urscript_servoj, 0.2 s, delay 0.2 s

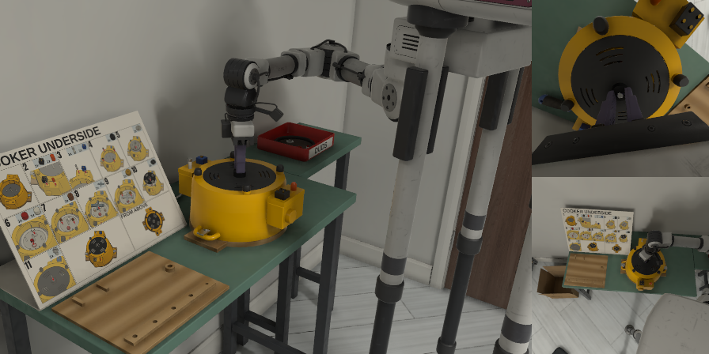R joints 23 89 -86 128 -88 93 -134, 522 248 913, 0 0 -100, -86 51 0, 17. Torso joints 634. Base. Camera -462 1044 1447, 68 -61 -41, -65 -76 4
servoj([0.3971, 1.5617, -1.5020, 2.2393, -1.5302, 1.6316, -2.3393])
rq_move(215)
set_torso([0.634])
set_base([0.000, 0.000, 0.0000])

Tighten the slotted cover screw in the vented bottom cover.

servoj([0.3963, 1.5609, -1.5017, 2.2391, -1.5308, 1.6336, -2.6658])
rq_move(254)
set_base([0.000, 0.000, -0.0001])
